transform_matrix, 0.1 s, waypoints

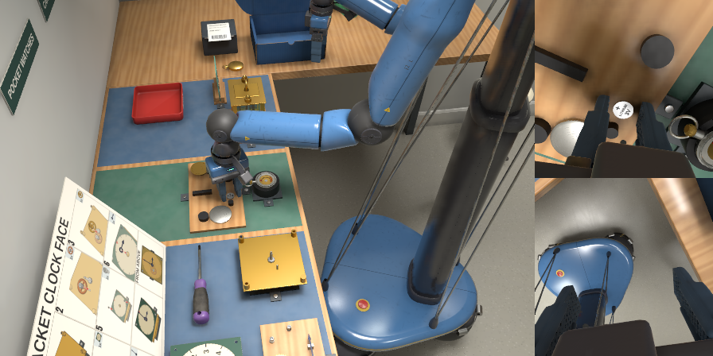R 358 -278 982, 0 0 -100, 0 -100 0, 94. L 482 259 873, 0 0 -100, -80 -60 0, 30. Base. Camera 171 1031 1798, 18 -66 -73, -97 -25 -1
right matrix: 1.000 0.000 0.000 0.358 0.000 -1.000 0.000 -0.278 0.000 0.000 -1.000 0.982; gripper: 0.094
left matrix: 0.602 -0.798 0.001 0.482 -0.798 -0.602 0.001 0.259 0.000 -0.001 -1.000 0.873; gripper: 0.030
base: 0.000 0.000 0.000

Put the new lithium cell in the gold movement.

right matrix: 1.000 0.000 0.000 0.358 0.000 -1.000 0.000 -0.279 0.000 0.000 -1.000 0.982
left matrix: 0.608 -0.794 0.003 0.482 -0.794 -0.608 0.002 0.259 0.000 -0.004 -1.000 0.871
base: 0.000 0.001 0.000
